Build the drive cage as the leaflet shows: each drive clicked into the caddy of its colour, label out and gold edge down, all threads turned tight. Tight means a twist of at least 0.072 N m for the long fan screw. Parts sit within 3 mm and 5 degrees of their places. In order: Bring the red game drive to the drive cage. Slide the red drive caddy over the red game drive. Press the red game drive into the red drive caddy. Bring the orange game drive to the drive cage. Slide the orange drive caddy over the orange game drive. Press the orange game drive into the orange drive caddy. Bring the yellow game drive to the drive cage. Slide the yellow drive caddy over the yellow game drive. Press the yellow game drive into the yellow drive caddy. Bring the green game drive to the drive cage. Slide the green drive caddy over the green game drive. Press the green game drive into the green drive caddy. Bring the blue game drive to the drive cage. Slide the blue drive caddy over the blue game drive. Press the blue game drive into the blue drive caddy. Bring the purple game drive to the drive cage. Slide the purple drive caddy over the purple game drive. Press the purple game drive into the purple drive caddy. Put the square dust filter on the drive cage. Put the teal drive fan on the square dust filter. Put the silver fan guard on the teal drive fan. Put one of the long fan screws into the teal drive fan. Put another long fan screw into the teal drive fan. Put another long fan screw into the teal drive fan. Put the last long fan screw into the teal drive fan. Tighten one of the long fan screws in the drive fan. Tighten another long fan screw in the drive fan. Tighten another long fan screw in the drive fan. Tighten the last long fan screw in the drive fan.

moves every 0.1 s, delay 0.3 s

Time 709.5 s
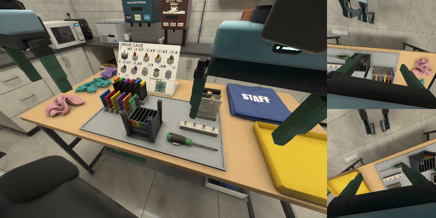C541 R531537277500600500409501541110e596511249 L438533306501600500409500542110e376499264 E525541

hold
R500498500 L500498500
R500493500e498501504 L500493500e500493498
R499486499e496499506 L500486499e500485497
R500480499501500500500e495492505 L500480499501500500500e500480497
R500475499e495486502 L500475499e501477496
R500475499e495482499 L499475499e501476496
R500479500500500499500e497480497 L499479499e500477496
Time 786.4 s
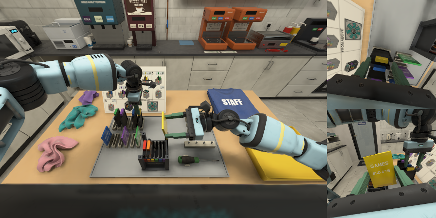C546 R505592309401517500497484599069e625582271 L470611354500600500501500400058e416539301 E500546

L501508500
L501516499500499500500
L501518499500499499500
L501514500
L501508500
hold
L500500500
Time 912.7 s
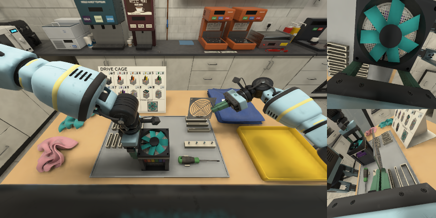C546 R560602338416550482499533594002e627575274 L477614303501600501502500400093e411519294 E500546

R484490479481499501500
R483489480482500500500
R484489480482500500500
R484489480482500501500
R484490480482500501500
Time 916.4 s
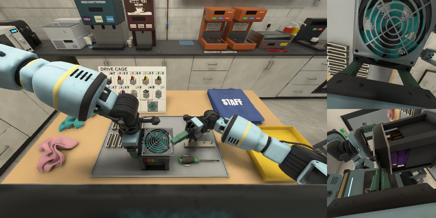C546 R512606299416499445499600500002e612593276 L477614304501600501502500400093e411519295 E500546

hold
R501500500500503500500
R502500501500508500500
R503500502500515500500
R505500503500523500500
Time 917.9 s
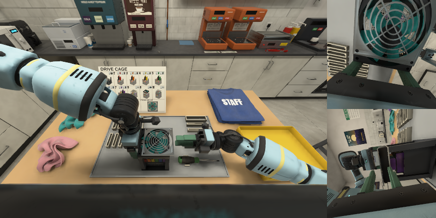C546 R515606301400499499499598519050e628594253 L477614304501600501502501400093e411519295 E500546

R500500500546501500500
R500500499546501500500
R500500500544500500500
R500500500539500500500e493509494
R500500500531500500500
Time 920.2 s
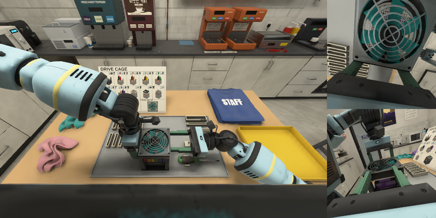C546 R510606301400499498498501600060e619607248 L477614304501600501502501400093e411519295 E500546

hold
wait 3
R507500500
R515500501501499500500
R517501501505496496500
R513503501508493493500
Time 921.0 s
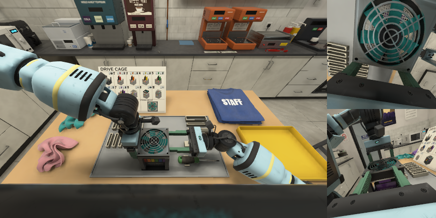C546 R510606301400500498498501600060e620606248 L477614304502600501502501400093e411519295 E500546

R509503502509491491500
R506504502510490490462 L499500500
R505504502511490489500 L494500500
R505504502510490489500 L487500500
R505504503510489489500 L481498500
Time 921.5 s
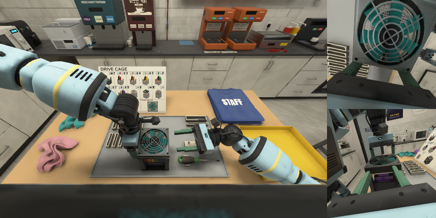C546 R516607302401511488486489599060e623601253 L477614304502600501502501400093e411519295 E500546

R505503503511489489500 L476495501
R505503502511490489500 L468489503e462506481
R506504503510490490500 L459483505e455507473
R505504503510489490500 L455480505e453508467
R506503503511489489500 L455478506500501501500e457510465
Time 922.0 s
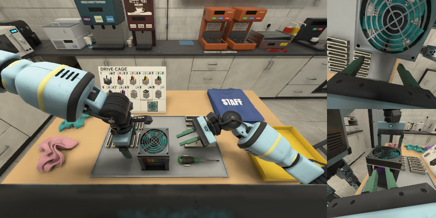C546 R519609303410535473463475590022e622595264 L467612304502600501501501400093e398520288 E500546

R506505503511490489500 L454479506
R507504504511490489500 L454479506
R507504504510490489500 L455480505499500501500
R507504505510490489500 L455480506e476514468
R507506505510489489500 L458481506
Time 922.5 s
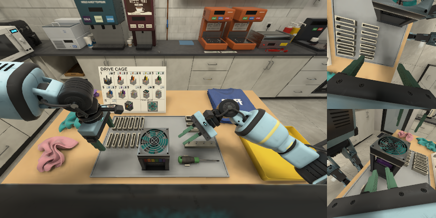C546 R523612305426558466441467574022e619589273 L442601307501600501501501400093e375524268 E500546

R507507505511489490500 L463483505
R507508505511490490500 L474486504
R507511504510490489500 L485493502
R507512505511490489500 L494497502
R507513506511490489500
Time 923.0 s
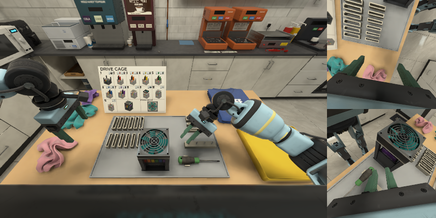C546 R527614308446577467422468553022e616584279 L419590309501600500501500400093e365530252 E500546

R507515506510490489500 L500500500500500501500
R508515506510490490500
R508515506511489490500
R507514507511489489500
R507514507511490489500
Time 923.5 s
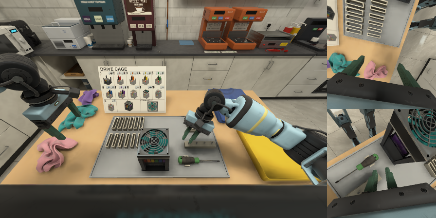C546 R531622311469592476408477531022e612581284 L417589309500600500500500400093e365530252 E500546

R507514507511490489500
R506513506510491490500
R506511505508492492500
R505508504506494494500
R503504503504496496500
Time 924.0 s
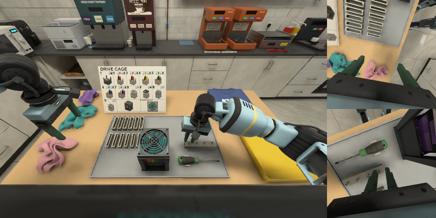C546 R535630314492599492401492508022e609580287 L417589309500600500500500400093e365530252 E500546

R501502501
hold
hold
hold
hold
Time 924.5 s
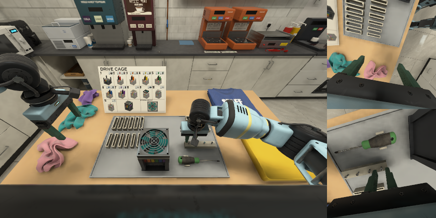C546 R536633316500600500400500499022e608580287 L417589309500600500500500400093e365530252 E500546

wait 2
R500505500
R501510501
R501511501
R501509501501500500500
R500506500
hold
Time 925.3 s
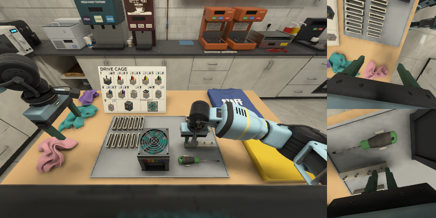C546 R537636316500600500400500499022e608581287 L417589309500600500500500400093e365530252 E500546

hold
R500500500500500500478
hold
hold
hold
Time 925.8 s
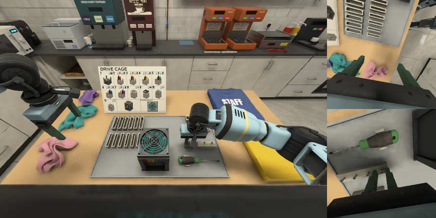C546 R537637316500600500400500499017e608582286 L417589309500600500500500400093e365530252 E500546

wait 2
R500492500500493500500
R500481500500485500500
R500465500500483500500
R500452500500483499500
R500444500499483499500
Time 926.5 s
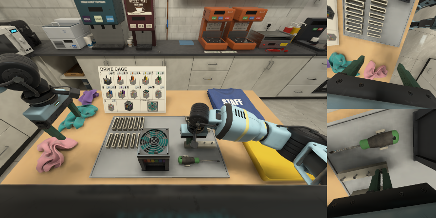C546 R537635316500600500400500492008e608579287 L417589309500600500500500400093e365530252 E500546

R499442499499483500500e499467511
R495444499500483500500e497459512
R490450499500483500500e493455513
R480460499499484500500e484461514
R469470499499484500500e474467516
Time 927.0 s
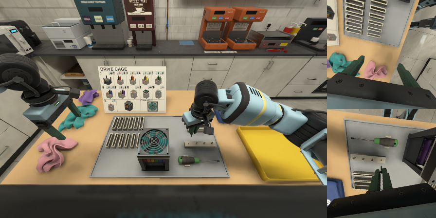C546 R536607316500600501408500460008e608562293 L417589309500600500500500400093e365530252 E500546

R458482499500483500500e463474518
R450493499500483500500e456486517
R454499500500483500500
R465502500501483500500
R480507500501484500500 L500501500
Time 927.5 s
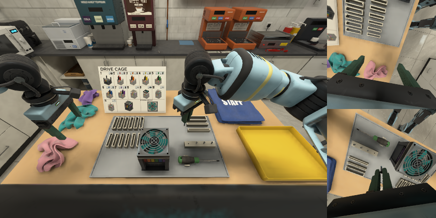C546 R517590316500600499428500430008e592546302 L417589309500600500501500400093e365530252 E500546

R492508500500485501500
R498506500500490501500
hold
hold
hold
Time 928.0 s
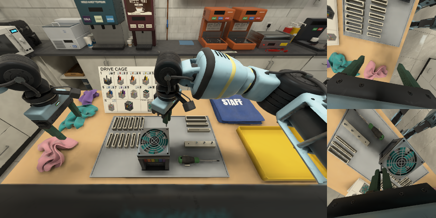C546 R507593316500600500450500414008e582547305 L416589309500600500500500400093e365530252 E500546

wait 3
R501502499
R502504498
R503505498
R502505498
R501503499
